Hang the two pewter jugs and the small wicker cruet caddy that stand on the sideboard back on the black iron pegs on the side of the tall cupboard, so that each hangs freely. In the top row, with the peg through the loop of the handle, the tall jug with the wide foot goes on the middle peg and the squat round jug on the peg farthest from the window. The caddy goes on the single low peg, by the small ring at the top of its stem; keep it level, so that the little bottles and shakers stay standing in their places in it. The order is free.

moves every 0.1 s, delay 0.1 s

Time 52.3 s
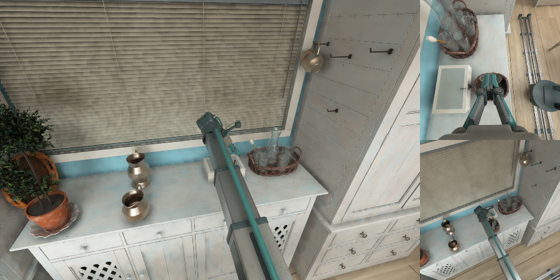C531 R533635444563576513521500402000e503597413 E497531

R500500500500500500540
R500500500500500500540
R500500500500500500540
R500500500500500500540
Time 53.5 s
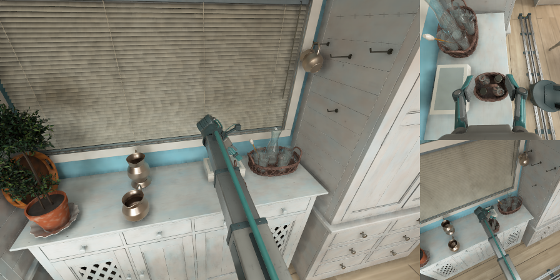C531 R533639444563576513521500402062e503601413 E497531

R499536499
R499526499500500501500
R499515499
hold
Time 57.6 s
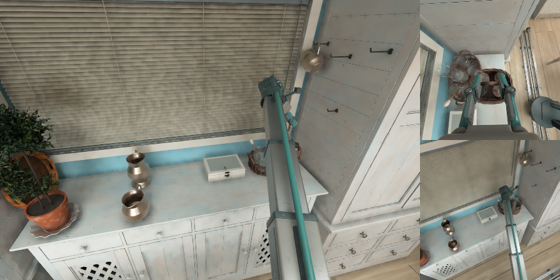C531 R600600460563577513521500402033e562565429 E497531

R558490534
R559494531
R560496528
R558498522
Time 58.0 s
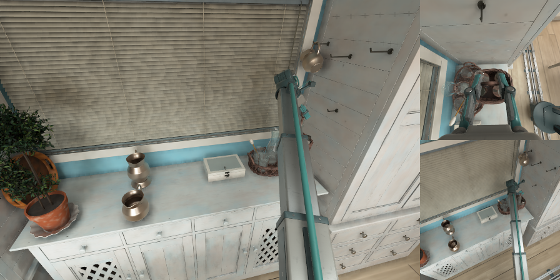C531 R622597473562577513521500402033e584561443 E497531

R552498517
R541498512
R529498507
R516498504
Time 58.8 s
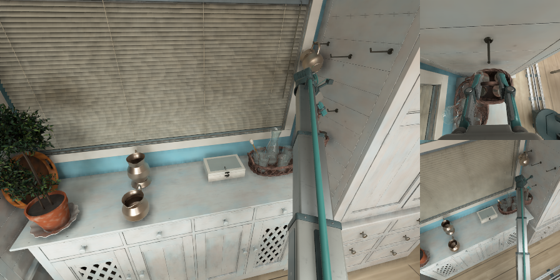C531 R642597479563577513521500402033e600561449 E497531

hold
hold
R499497499
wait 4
R507499501500500498500
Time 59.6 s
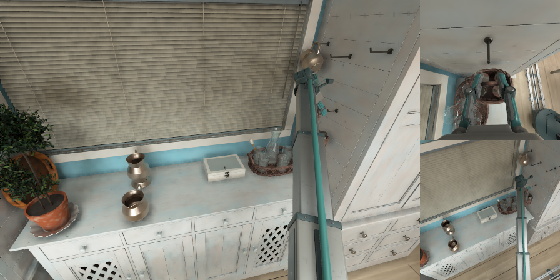C531 R642596479563577513521500402033e600561449 E497531

R515499502
R521499504
R522499504
R519499504500500502500
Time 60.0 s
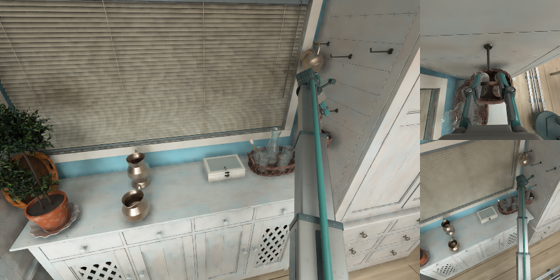C531 R647597480564576513521499402033e602562449 E497531

R516499503499500503500
R513499502499500504500
R510500501499500503500
R506500501499500503500
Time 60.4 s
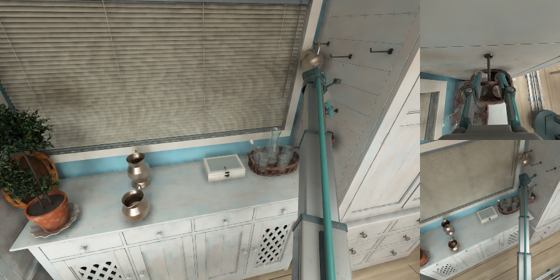C531 R652597481561578512521499402033e609561451 E497531

R505502501499500503500
R504504501499500503500
R503506500
R502508500500500501500
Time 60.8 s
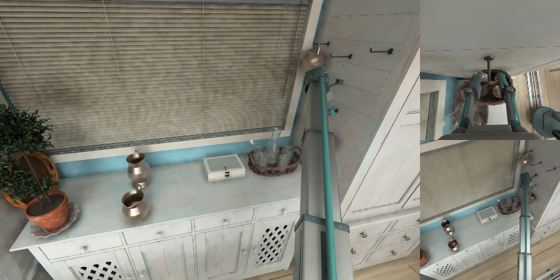C531 R654599481557581511521499402033e613560453 E497531

R501508499
R501506499
hold
hold
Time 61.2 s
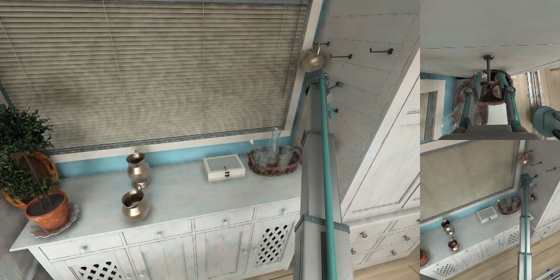C531 R655601481557581511521499402033e614562453 E497531

R501501500500500501521
hold
hold
hold
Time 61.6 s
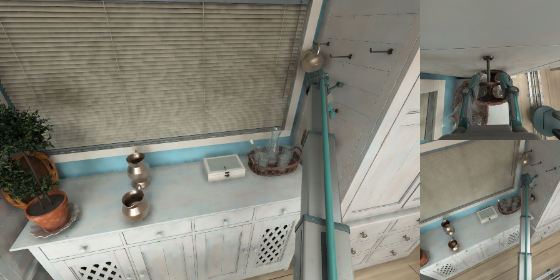C531 R655601481556582511521499402047e614562453 E497531

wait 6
R500501500
hold
hold
hold
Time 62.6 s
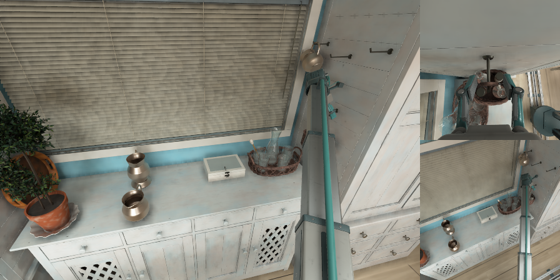C531 R655601481556582511521500402054e615563453 E497531

hold
R491494498
R481489496
R465485493
R452488489500500499490
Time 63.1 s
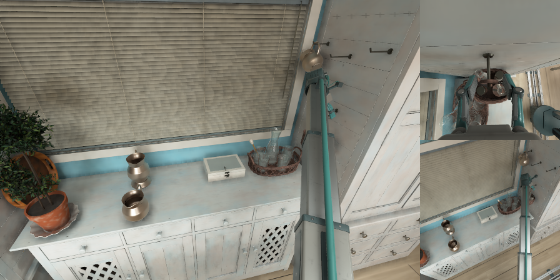C531 R651599481556582512521500402054e610560452 E497531

R441495486499498499500
R435504483497495499500
R432512482496492499500
R431516481495491499500
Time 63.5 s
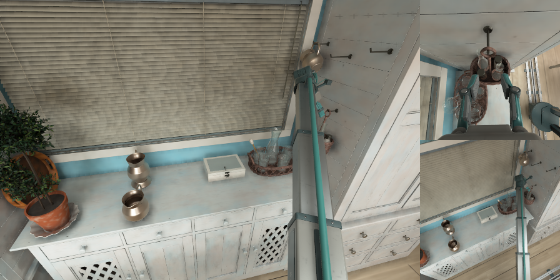C531 R632598476557582512524498403044e591561446 E497531

R431518480495490499500
R431518480495490499500
R432518480494490499500
R432518480494490499500
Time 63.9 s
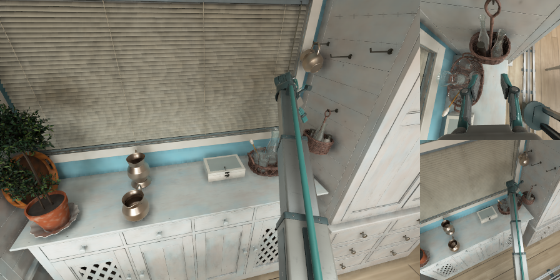C531 R612603471556581514533493406044e575565440 E497531

R432518480494490499500
R432518480495490500500
R432518480495490500500
R432518480494490500500
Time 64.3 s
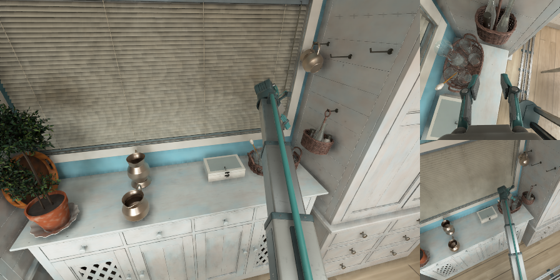C531 R589609464556582515544486411044e555571432 E497531

R432518480494490500500
R432518480494490500500
R432518480494490500500
R431518479494490501500
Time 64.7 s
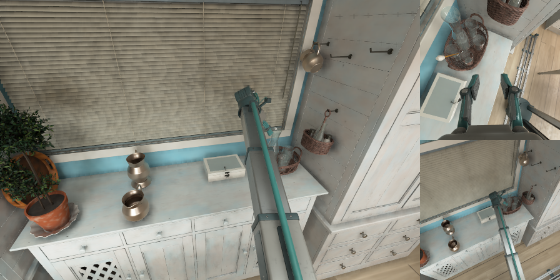C531 R563616457554583516555480419044e531577423 E497531

R431517480494490501500
R431516480494490501500
R431516480494490501500
R431516480494490501500
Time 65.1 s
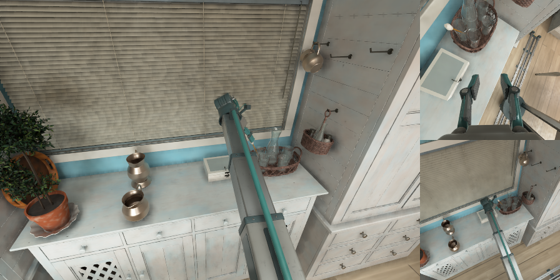C531 R540622450552584517564475428044e512582417 E497531

R431516479494490502500
R431516479493491502500
R431517479493491502500
R432517480493491501500
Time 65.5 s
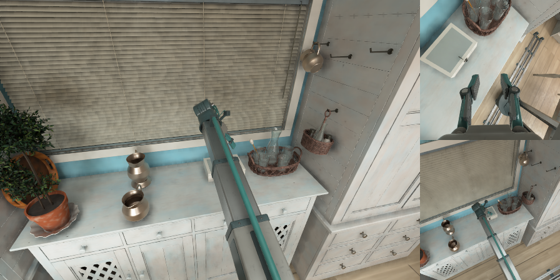C531 R520626444549586517571472436044e498584412 E497531

R432517480494490502500
R432516480494490502500
R431516479494490502500
R431517480493491502500
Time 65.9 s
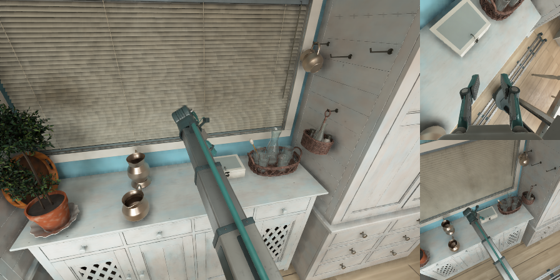C531 R494632437546588515579468448044e475589405 E497531

R431518480493491503500
R431518480493491503500
R432518479493491503500
R431518479493491503500
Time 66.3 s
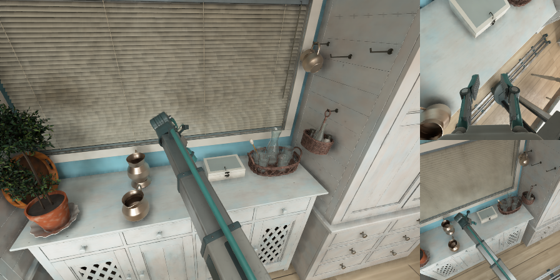C531 R471638430542590513585466459044e456593401 E497531

R432518480493491503500
R432519480493491503500
R432519480493491503500
R432520479493491504500
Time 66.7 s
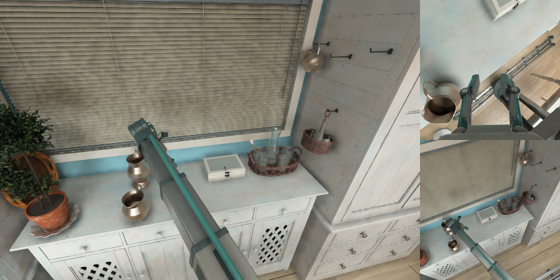C531 R451644425539592511589466470044e442597398 E497531

R432520479493491504500
R432521479493491504500
R432521480493492504500
R432521480493492504500
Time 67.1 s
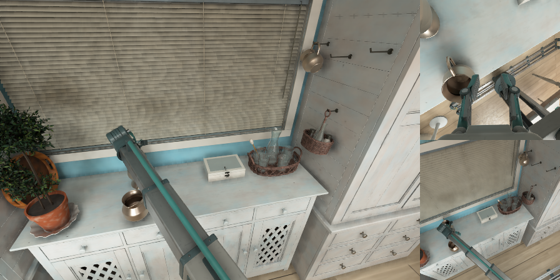C531 R428650418534594507593468482044e424601395 E497531

R434521481493492504500
R439520482493492504500
R449517485495494503500
R462513488496495503500
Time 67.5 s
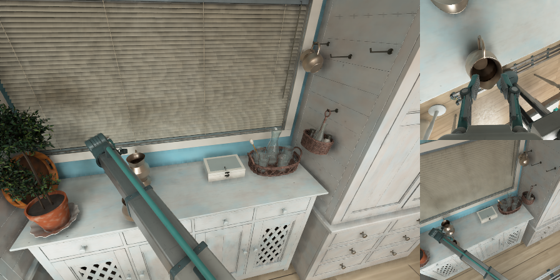C531 R403658411529596502596471494044e402608392 E497531

R478508493
hold
hold
hold
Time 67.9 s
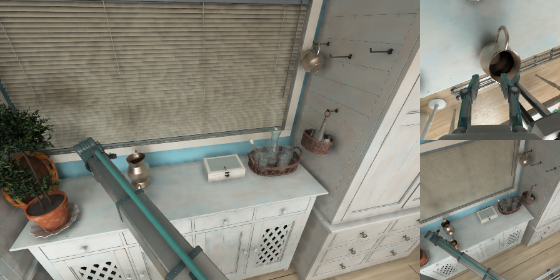C531 R396661409527596501596473498044e398609391 E497531

R500500500
hold
R501505500499500500500
R504513500
R507524500
R510532500
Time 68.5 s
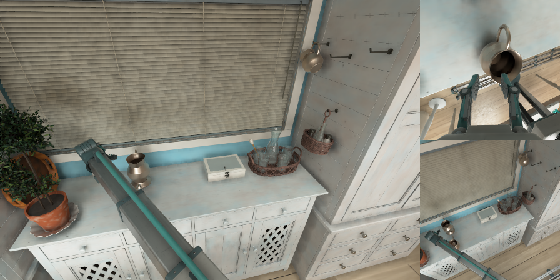C531 R396663409527596500596473498044e398610391 E497531

R510535500499500500486
R509533500
R507524500
hold
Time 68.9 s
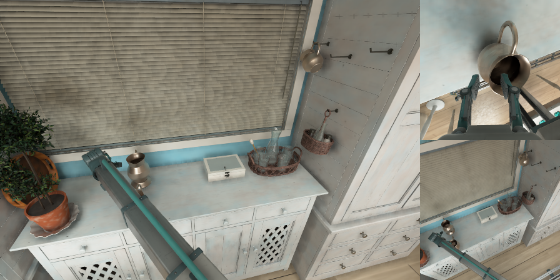C531 R400675408527596499596473499038e401622391 E497531

R502505500
hold
R500500500500500500470
hold
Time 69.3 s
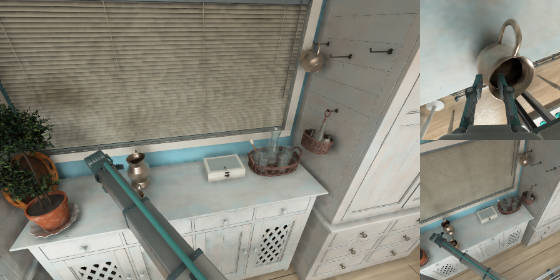C531 R400677409527596499596473499028e402623391 E497531

hold
hold
hold
hold
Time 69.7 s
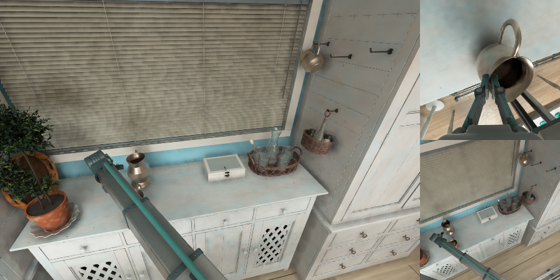C531 R400676408527596499596473499003e402623391 E497531

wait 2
R500491500
R500480501501501500500
R500465501
R500456500501500500500
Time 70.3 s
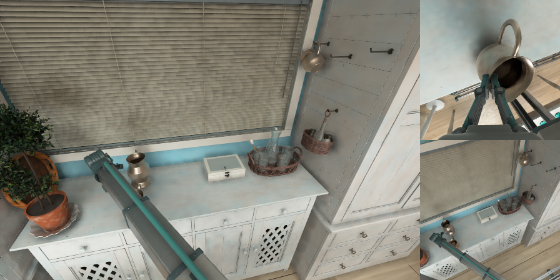C531 R400675408527596499596473499003e402621391 E497531

R500457500
R500465500
R500479500
R500489500
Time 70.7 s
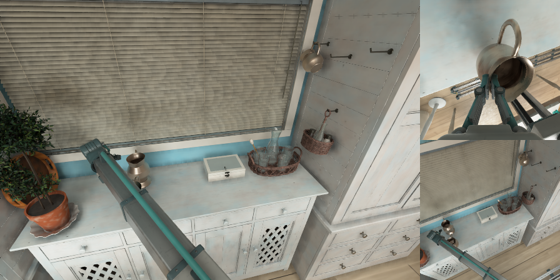C531 R400660409526596500596474498003e402608391 E497531

hold
hold
hold
R508494500502500499500
R517489501503500499500
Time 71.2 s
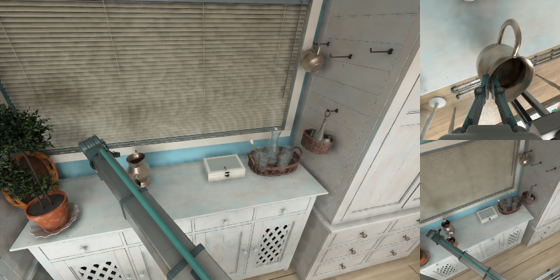C531 R400659409526596500596474498003e403607391 E497531

R531481502505500500500
R542475503506499501500
R551470503507498501500
R557467503508498501500
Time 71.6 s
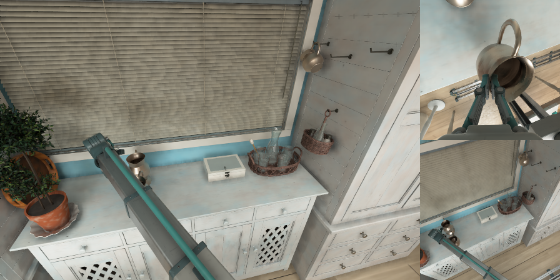C531 R408654409526597504597474497003e410603389 E497531

R560465504509498500500
R561464504509498501500
R562464504509498500500
R562463504509498501500
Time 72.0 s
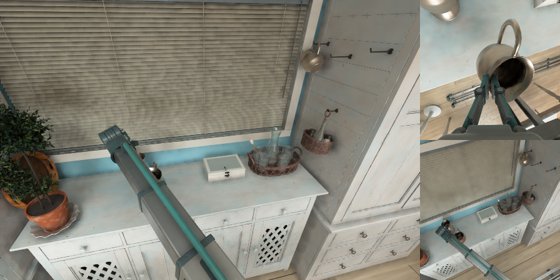C531 R430642411524596515597477498003e435592382 E497531

R562463505509499500500
R562464504509499500500
R562464505509498500500
R562464504509498500500
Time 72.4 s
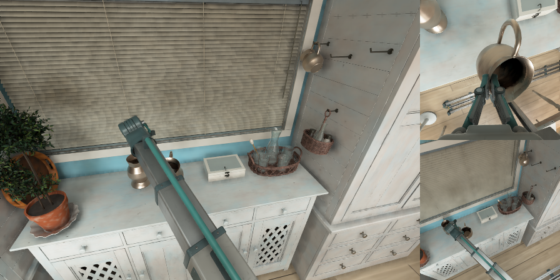C531 R451630412522594525598478497003e454583377 E497531

R561464504509498501500
R561464504510499500500
R562464504510499500500
R562463504510498500500
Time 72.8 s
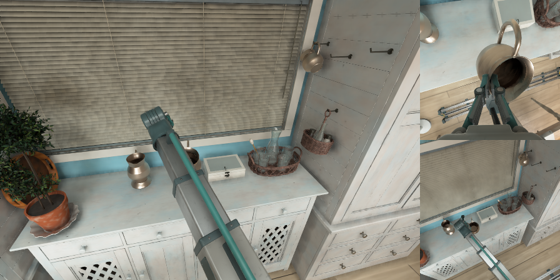C531 R471618413520591535598480497003e474575372 E497531

R562463504509498500500
R562464504509498500500
R562464504509499500500
R561464504510499500500
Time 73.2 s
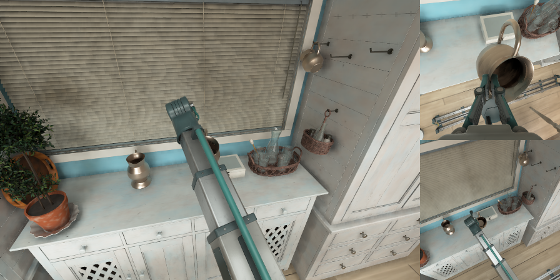C531 R490608414518588544598481498003e488569369 E497531

R561464504510499500500
R561463504510499500500
R562463504510499500500
R562464504510499500500
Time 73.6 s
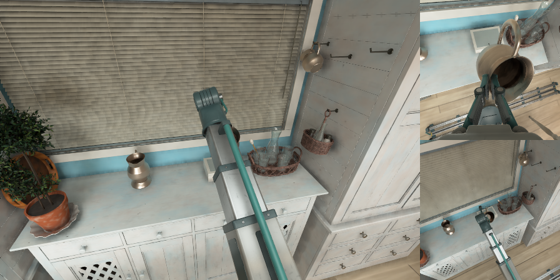C531 R513595416516582554598483497003e511560364 E497531

R562464504510499499500
R562464504510498499500
R562463504510498500500
R562463503510499500500
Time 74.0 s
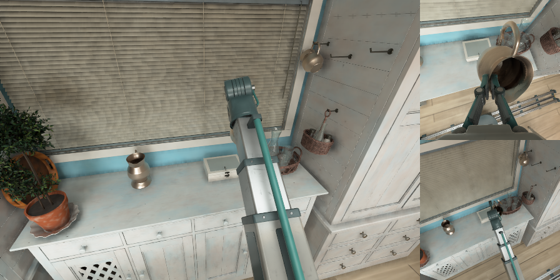C531 R533583417515576563599483498003e530553361 E497531

R562463503510499500500
R561464504510499499500
R562464504510499499500
R562464504510500499500
